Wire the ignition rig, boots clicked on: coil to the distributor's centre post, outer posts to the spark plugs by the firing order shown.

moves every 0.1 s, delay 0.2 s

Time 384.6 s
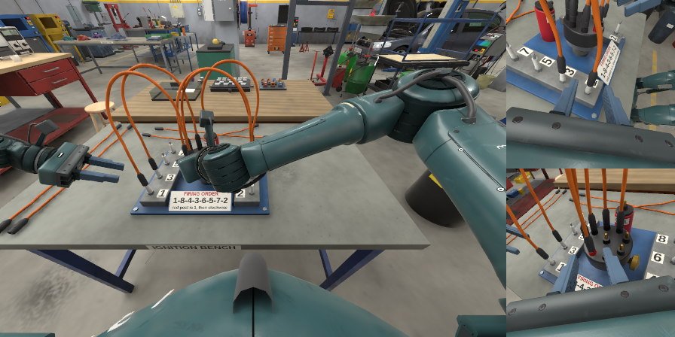C543 R465568333449548571581500558040e564523307 L408577329582552522526501403040e367538243 E500543

R547496491500495499500e556497483 L475499515496503522500
R547500504499494500500e561501476 L479504519496503526500
R550503514499494500500e565503467 L480506521496502527500
R556505517500493500500e568504456 L480506521495502528500e512487529
R564505514500493499500e567505444 L481506520495503529500
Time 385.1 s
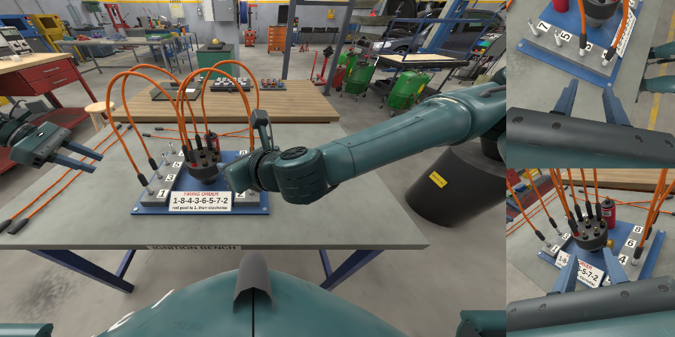C543 R489565324444549567576500564040e592519299 L392575335561578516522503402040e369535253 E500543

R570505509500493499500e561504434 L481504520496503528500
R561507499499493500500e548508436 L483504518496503525500
R549509491499492500500 L484503517497502523500
R536511487500492499500 L486503515497502520500
R523510487500492499500 L488502513497502517500
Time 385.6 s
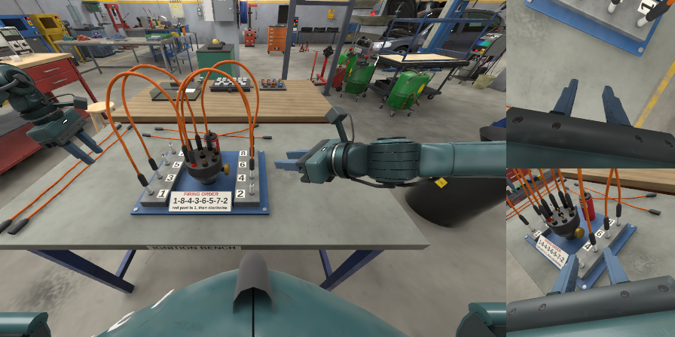C543 R523568330436549559567500574040e625522269 L382577346516598506515504401040e376529268 E500543

R513511487500492499500 L489501511497501516500
R509512488500492499500 L489501511498501515500
R505513486500491499500e506513489 L489501512498502516500
R498514484500489500500e504521495 L487500514497502519500
R493515485499488500500e503519500 L486500516497502521500
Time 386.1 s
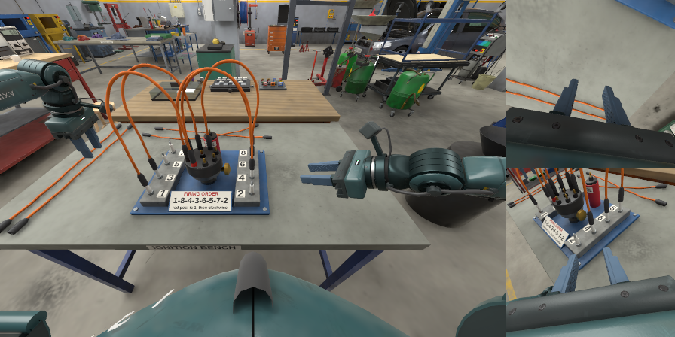C543 R535573323428550549556500583040e631521253 L375578353484599501512503401040e383526278 E500543

R493511490500491500500 L487500515497502519500
R495506494500494500500 L490499511498502514500
R497502497 L495499505499501507500
hold
hold
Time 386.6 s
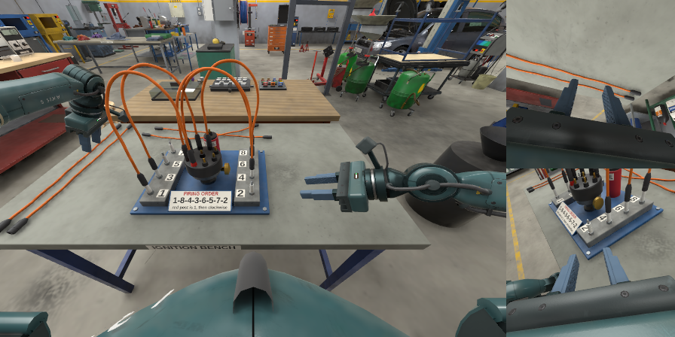C543 R533579317421550537542500591040e633529252 L368578360453588497508500400040e392525288 E500543

hold
B501501499
B504506495
B507513488
B511521481
B515526476
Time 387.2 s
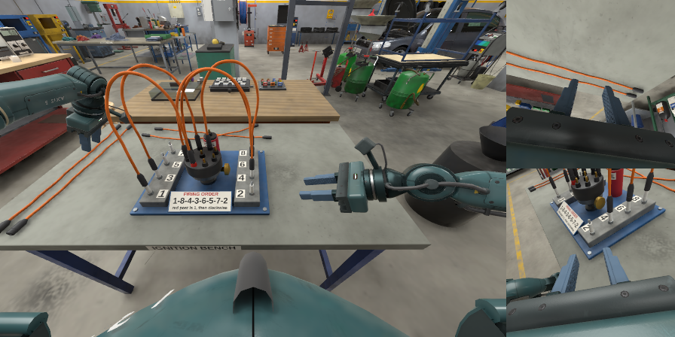C543 R533579317421550536542500591040e632529253 L368578361451587497508500400040e392525288 E500543

B517530472
B518532470
B518531471
B516528474
B513523478
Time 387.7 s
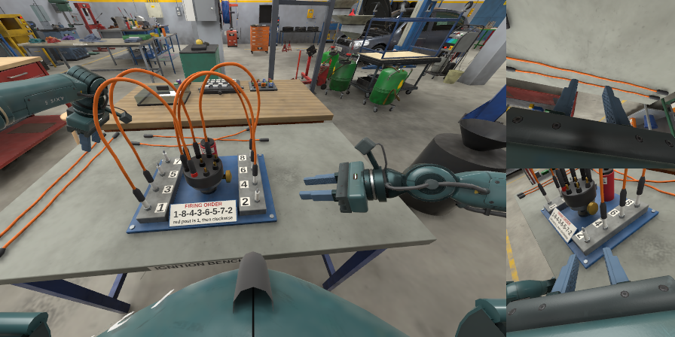C543 R533579316421550536542500591040e633529253 L368578361451587496508500400040e393525288 E500543

B510517484
B506510491
L500500500 B502505496
B501505495
B504512489
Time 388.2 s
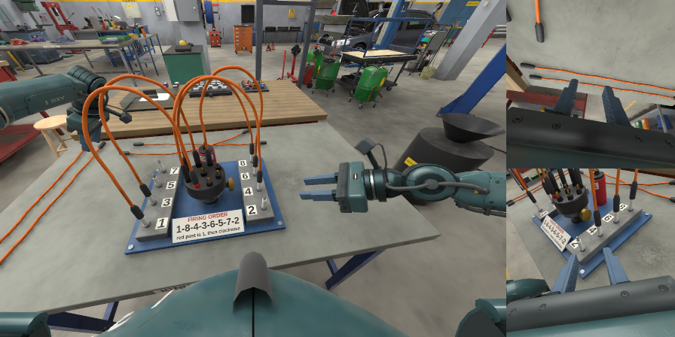C543 R533579316421550536542500591040e633529252 L368578361451587496508500400040e393525288 E500543

B507520483
R499501501 B509526478
B510530475
B511532473
B511532473
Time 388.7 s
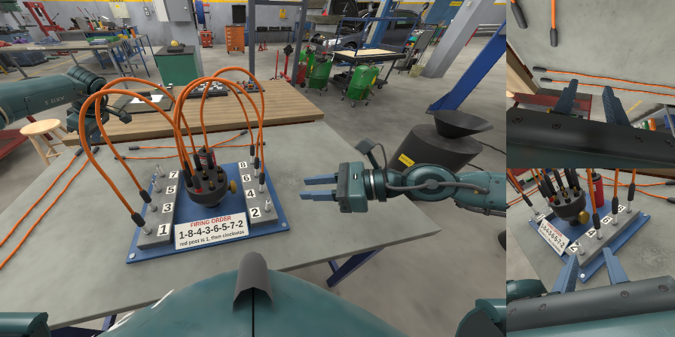C543 R533580316421550536542500591040e633529253 L368578361451587496508500400040e393525288 E500543

B511530474
B510527476
B507521481
B505514488
B502507494
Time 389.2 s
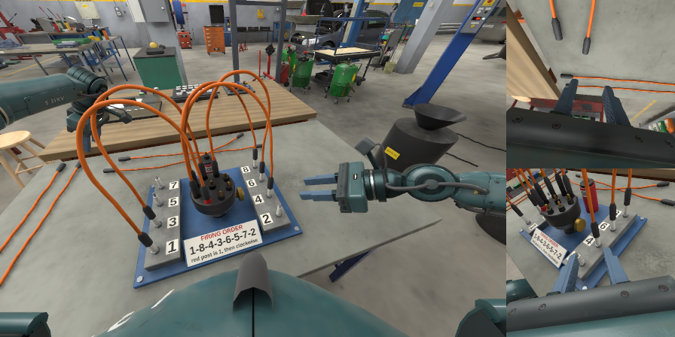C543 R533580316421550536542500591040e633529253 L368578361451587496508500400040e393525288 E500543

hold
hold
hold
hold
hold
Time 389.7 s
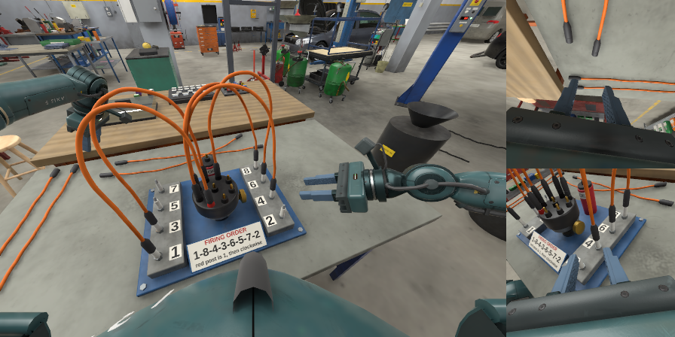C543 R533580317421550536542500591040e633529253 L368578361451587496508500400040e393525288 E500543

hold
L501508499500503500500
L501517497500507500500
L501523496500509500500
L501525496500510500500
L502526496500511500500
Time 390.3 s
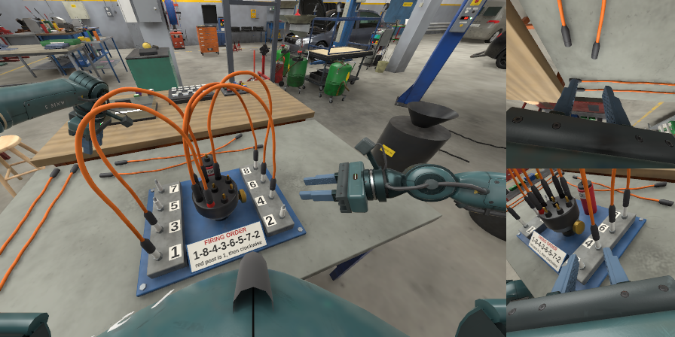C543 R533580317421550536542500591040e633529253 L368580360451587498505500400040e391527286 E500543

L502526496500511500500
L501524496500510500500
L501519497500508499500
L501511499
L500503500500501500500
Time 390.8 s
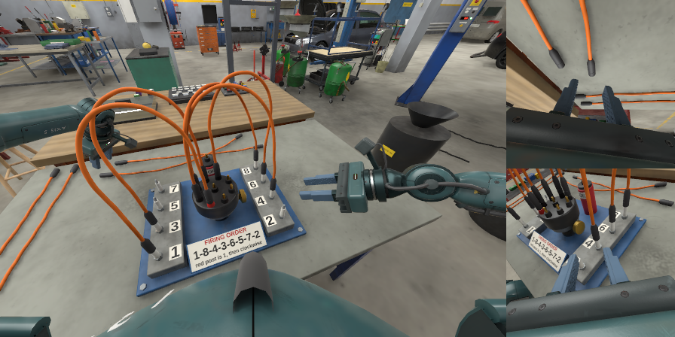C543 R533580316421550536542500591040e633529253 L369595358451587509484501401040e385531281 E500543

hold
hold
L497506501500493500492
L495512503500486500500
L493517505500482500500
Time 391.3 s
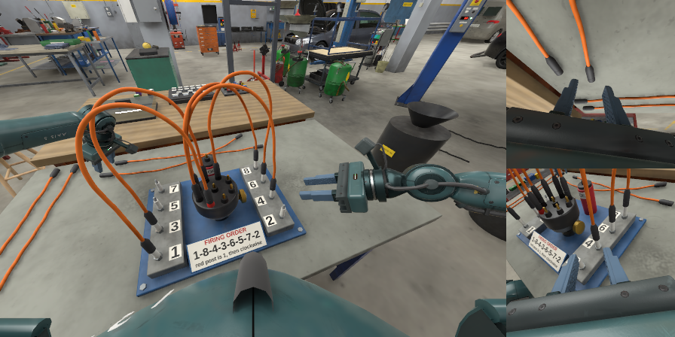C543 R533580317421550536542500591040e633529253 L369598358452587511480501402040e384532280 E500543

L491518505500481500500
L491518503500486500500
L491517501500492500500
L491515500
L493512500501499501468
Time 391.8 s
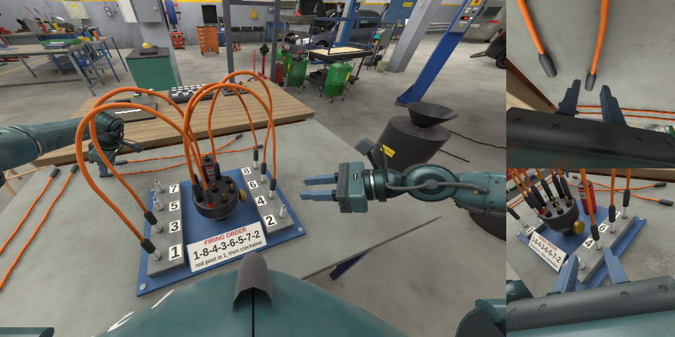C543 R533580316421550536542500591040e633529252 L365607360451587495509500400032e394539290 E500543

hold
L499501500
hold
hold
hold
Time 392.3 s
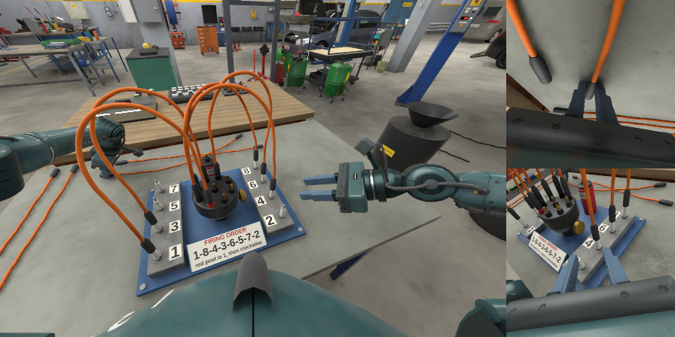C543 R533580317421550536542500591040e633529253 L362611360451587494513501401015e396542291 E500543

hold
hold
L500491500500500499500
L501479500500499498500
L505469500502498496500
L508464499504496493500
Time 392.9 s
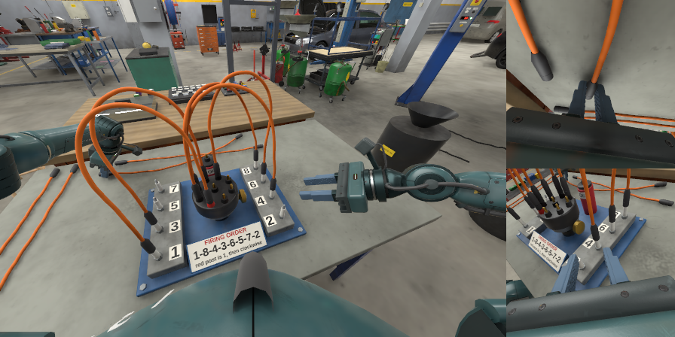C543 R533580316421550536542500591040e633529252 L362610359451587494512501401015e395541291 E500543

L512457499506494489500
L516451499507492485500
L520449499509491482500
L523447499511489479500
L524446499511489478500
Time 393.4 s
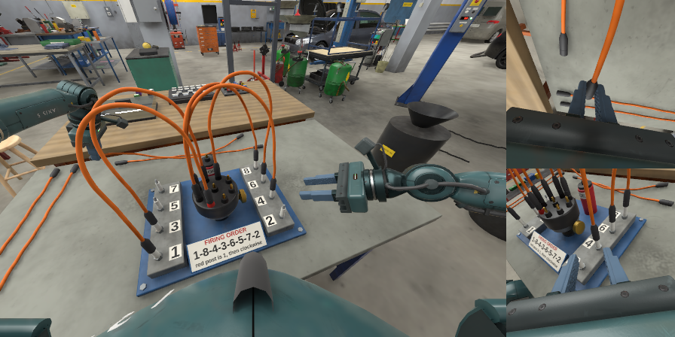C543 R533580316421550536542500591040e633529253 L368586359470595500523507403015e389531285 E500543

L524447500511489479500e492482485
L525447500511489479500
L524449500511489478500
L523449501512489478500
L523451501512489478500
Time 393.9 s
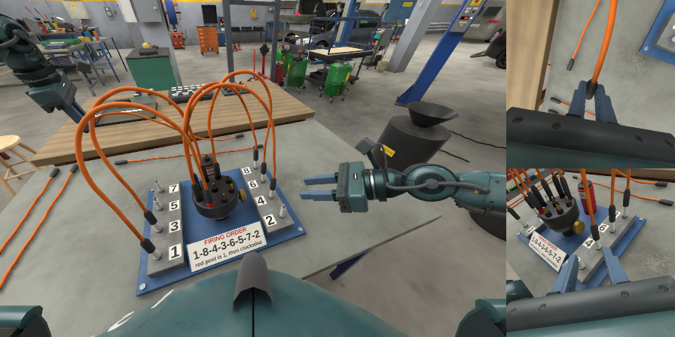C543 R533579317421550536542500591040e633529253 L382556359507598519547513413015e383521277 E500543

L524451501511489478500
L522452501511489479500
L521455501511490480500
L518460500510491482500
L515465501508492484500
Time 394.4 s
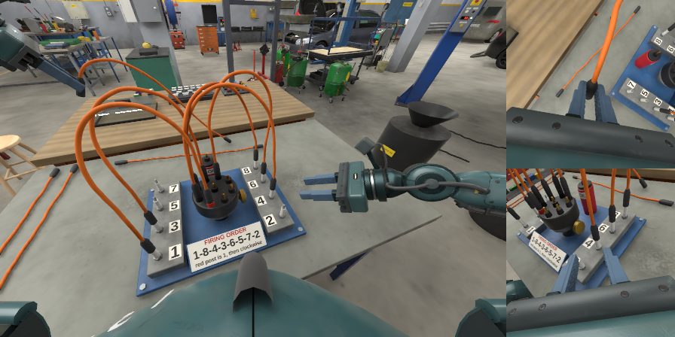C543 R533579316421550536542500591040e633529252 L394529359537582543568507427015e379519270 E500543

L512473501507494487500
L507484500504497493500
L502495500
hold
hold
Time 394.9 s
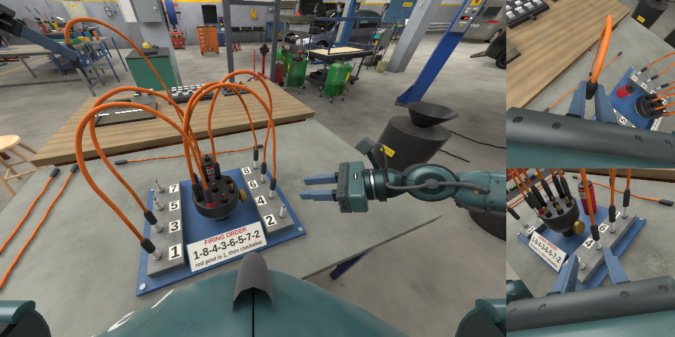C543 R533579317421550536542500591040e633529253 L400515358549566557576499435015e377519265 E500543

L500500500501500500500
hold
hold
B495502507
B485506523
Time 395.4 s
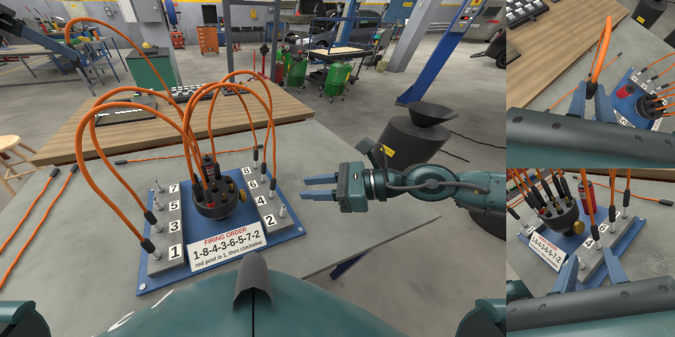C543 R533579317421550536542500591040e633529253 L400515359549566557576500435015e376519265 E500543

B473510540
B466512549
L499499498 B468511547
B476508536
B488504519
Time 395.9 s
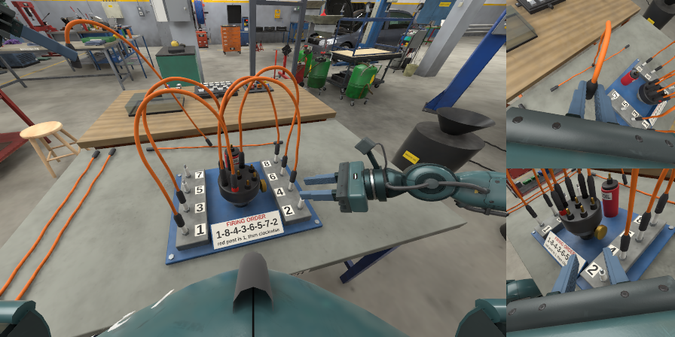C543 R533579317421550536542500591040e634529252 L400515359549566557576500435015e378520269 E500543

B493504513
L502501502499500500500 B487508524
L498500499 B477513541
B471516550
B473516547
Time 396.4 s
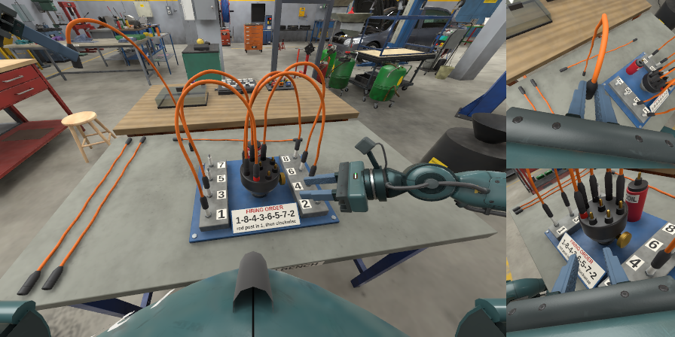C543 R533580316421550536542500591040e633529251 L400515359548567556576499435015e378519268 E500543

B481511533
B492504515
hold
hold
hold
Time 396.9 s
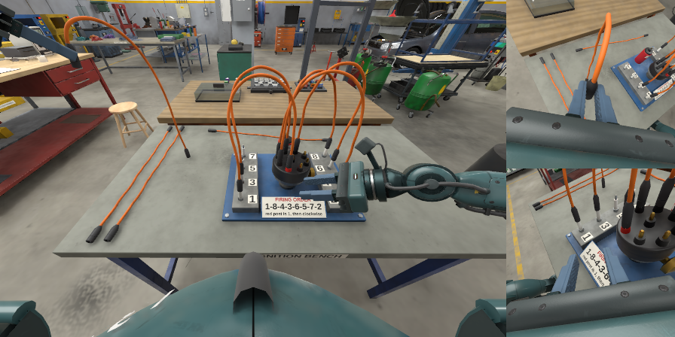C543 R533579317421550536542500591040e633529253 L400515359549566557576499435015e377520265 E500543

hold
hold
hold
hold
hold
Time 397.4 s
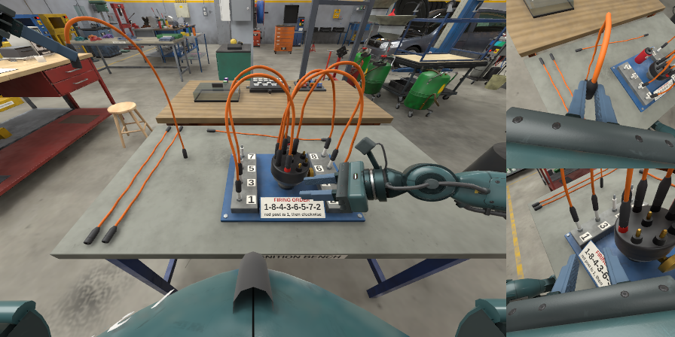C543 R533579317421550536542500591040e633529252 L400515359549566557576499435015e376519265 E500543

hold
hold
R492502504499501499500 L502500489500502500500
R484503507499502498500e488482527 L504500479500503500500
R481502506499502498500e486478528 L503499477500503499500
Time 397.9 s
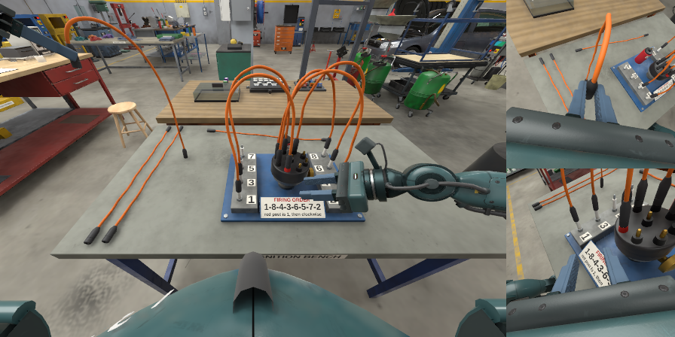C543 R533580317421550536542500591040e633529253 L400515358549566557576499435015e376519265 E500543

R483503503499502498500e486484524 L504499479500503499500
R484502502499502498500e490497519 L505499480500504500500
R480502502499502498500e493513519 L505499477500504500500
R472502503499503498500e490524526 L506498467500505500500
R464502502498504497500e481526535 L507499458500506499500
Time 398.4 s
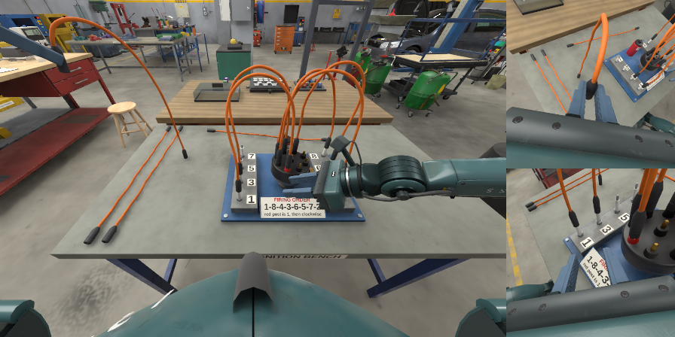C543 R522581319424554537544500590040e626521266 L402515346552566554572500430015e372522257 E500543

R460501500498505497500e475519539 L508499454500507499500
R460501497498505497500 L508498454500508499500
R461501494498504497500 L509498454499508500500
R463501492498504497500 L509498454499507500500
R464501492498504496500e460502532 L508498454500507500500
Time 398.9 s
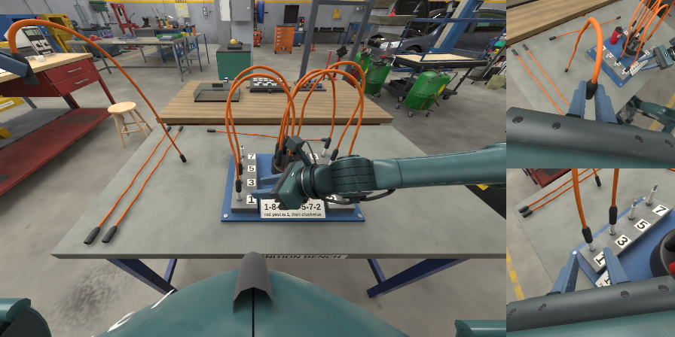C543 R502582318430560540550501586040e615532284 L407514323558566547563500423015e368528244 E500543

R464501492498504496500e456497530 L508498453500507499500
R463502494498503496500 L508498453500508499500e499512479
R463503496498503497500 L509498454500508500500
R464503498498504497500 L508499456499507500500
R464502499498504497504e452496514 L506498459500507499500
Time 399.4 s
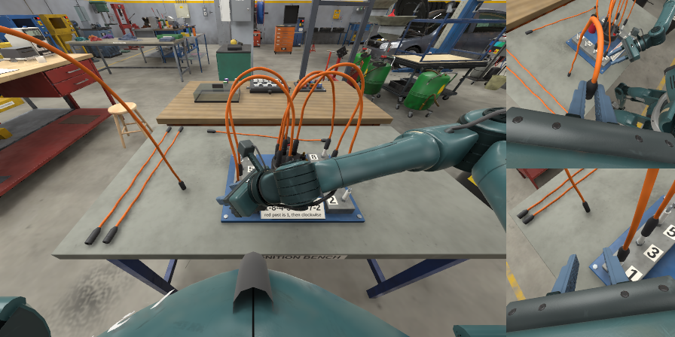C543 R482583315438566542556500583040e592533301 L411514298563566540553500415015e366534231 E500543

R467503499498503497500 L501499468500506499500
R472504500498502497500 L496501481500505500500
R478506501 L490503496500504500500
R483506503499501499500 L484504509
R487507504 L478505522
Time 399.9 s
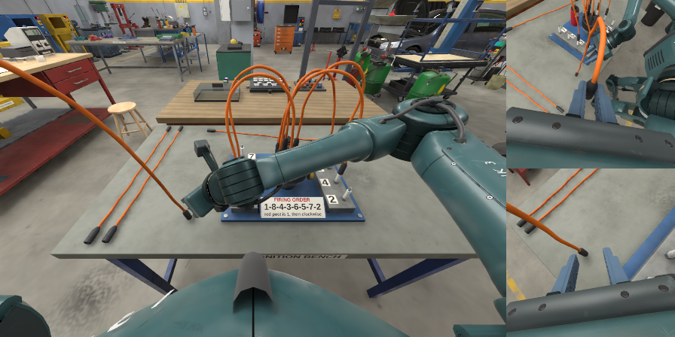C543 R464585314444571543561500579040e568533308 L412514281567567533544500410015e367540224 E500543

R490507504 L474506532
R492508504 L473507535500500500500
R492508505 L472508535
R492508505 L471508536
R492508504 L472507536
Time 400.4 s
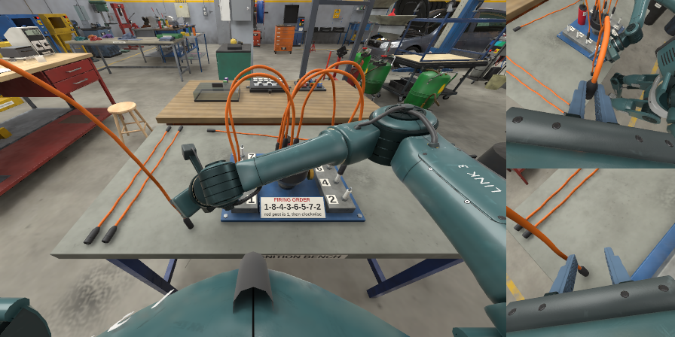C543 R458589316445571543561500579044e561536309 L399517295568566531542500409015e366537228 E500543

R492508504 L472507536
R492507504 L473507535500499501500
R493507504 L475506533e505485526
R494506504 L478505529
R495505503 L481503524
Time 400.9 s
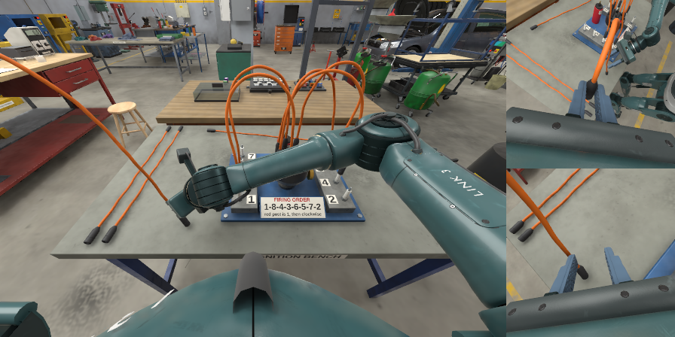C543 R453593318445571543561500579044e557539309 L385520313568566531542499409015e367531241 E500543

R496504502 L485504518
R498502501 L493502510
hold
R500500500
hold
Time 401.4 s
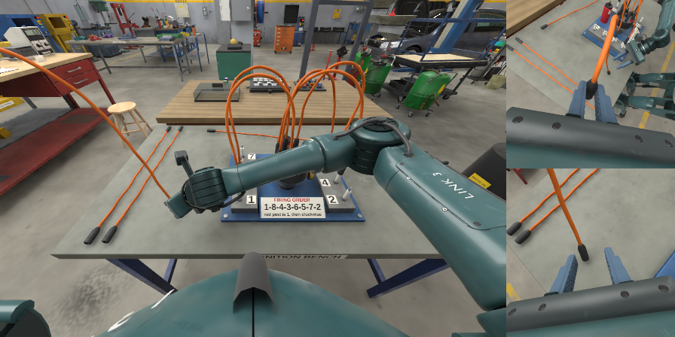C543 R451595320445571543561500579044e554541308 L376523324568566531542499409015e370525251 E500543

hold
hold
L500499500
hold
hold
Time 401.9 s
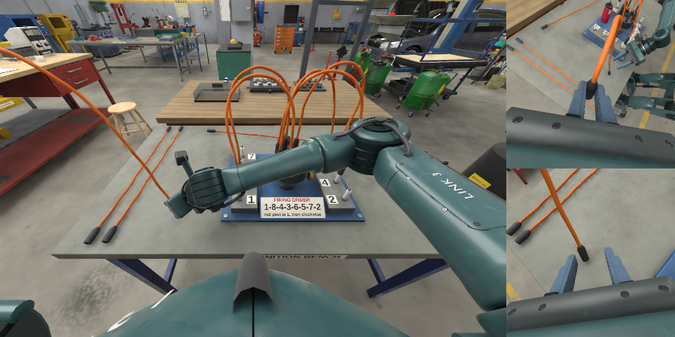C543 R451595320445571543561500579044e554541308 L376523324568566532543500409015e370525251 E500543

hold
R496506498498500497494e492495500
R491512495495500495500
R487516495494500494500
R486518497495500494500 L500499500
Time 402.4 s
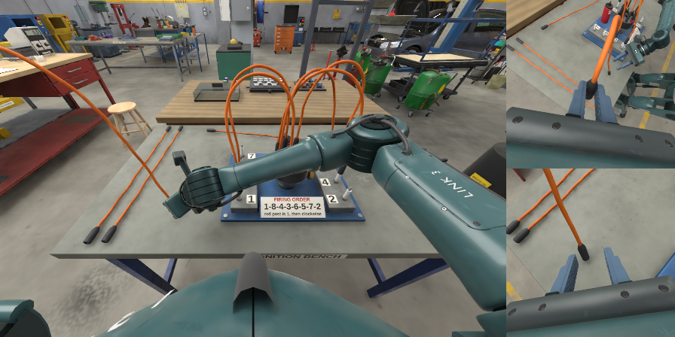C543 R450596319447574541561500579038e553539308 L376522324568567532543500409015e370525252 E500543

R487519500497500496500
R489517504498500498500
R492514505
R493512504
R496506503
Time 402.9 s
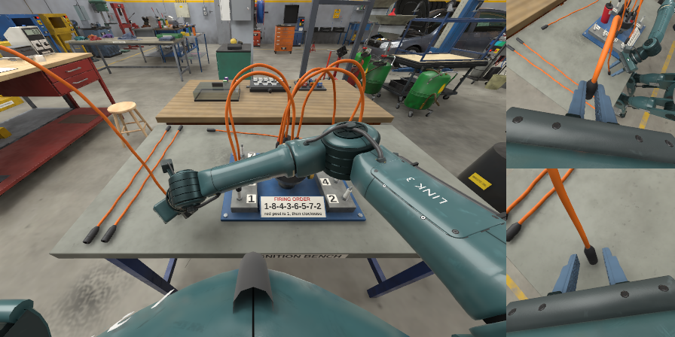C543 R443606320452580536562501579038e543543307 L376521324568566532543500409015e370525252 E500543

hold
hold
R500500500500500500462
hold
hold
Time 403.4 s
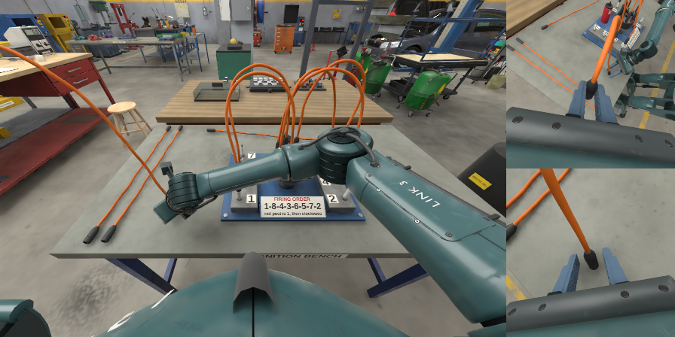C543 R442608321452580536561501579038e541545306 L376521324568566532542500409015e370525252 E500543

hold
hold
hold
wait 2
R508488496501501501500 L510502501500501499500
R516474491502502502500 L520505502
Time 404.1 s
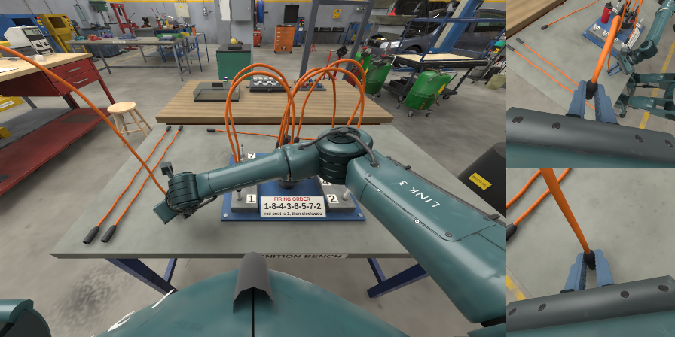C543 R442608321452580536561501579015e541545306 L376521324568566532543500409015e370525252 E500543

R521463488503503502500e521477505 L528507503501501498500e495504489
R524458487503503502500e522474504 L532508504501502497500
R527453485504503503500e527473503 L536509504501502497500
R531452484504503503500e529473501 L539511505501502497500
R536453486504504503500e533473499 L541511505501503497500
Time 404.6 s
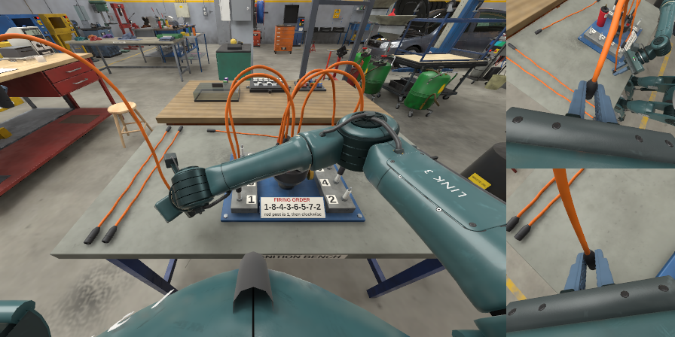C543 R450594316451577541564500577015e549537308 L387525326570565530540499409015e369528248 E500543

R540459489504504503500e536475496 L540510504501502497500
R545467493504503503500 L540509504501502497500
R550474498503503503500 L539510505501502498500
R551480509503503503500 L540510505501502498500
R550484519503503502500e561497480 L540510505501501498500
